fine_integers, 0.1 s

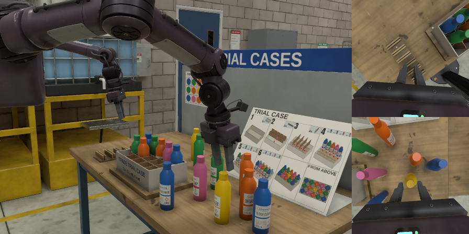R 568 -346 997, 20 3 -98, 14 -99 0, 38. L 487 357 1018, 17 -12 -98, -57 -82 0, 18. Base. Camera 73 -1027 1290, 44 88 -19, 89 -45 1
56786,-34598,99688,-31010,-2192,-3237,3824,48738,35651,101766,29280,-9107,3063,1801,0,0,0

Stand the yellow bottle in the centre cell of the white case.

56701,-34630,99203,-31007,-2196,-3231,3824,48721,35626,101779,29288,-9112,3066,1801,-14,0,2
